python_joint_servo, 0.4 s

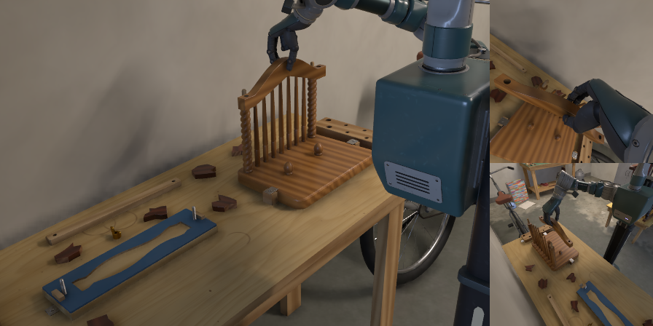R joints 96 55 -73 111 71 -88 54, 549 -172 1133, 0 1 -100, 100 1 0, 18, tips 15 29 124, 24 62 125, 6 62 125, -10 40 59, -21 38 54. Torso joints 690. Base. Camera -336 868 1558, 63 -63 -46, -72 -69 -5
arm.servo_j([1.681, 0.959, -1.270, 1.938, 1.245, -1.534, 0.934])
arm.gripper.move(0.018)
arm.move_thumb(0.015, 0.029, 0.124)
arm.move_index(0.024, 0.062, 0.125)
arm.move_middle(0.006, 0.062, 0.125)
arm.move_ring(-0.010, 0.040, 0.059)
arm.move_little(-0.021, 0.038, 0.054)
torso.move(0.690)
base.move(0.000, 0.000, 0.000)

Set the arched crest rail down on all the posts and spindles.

arm.servo_j([1.696, 0.943, -1.244, 1.677, 1.266, -1.491, 0.691])
arm.gripper.move(0.003)
arm.move_thumb(0.018, 0.056, 0.114)
arm.move_index(0.022, 0.048, 0.120)
arm.move_middle(0.005, 0.048, 0.119)
arm.move_little(-0.020, 0.038, 0.054)
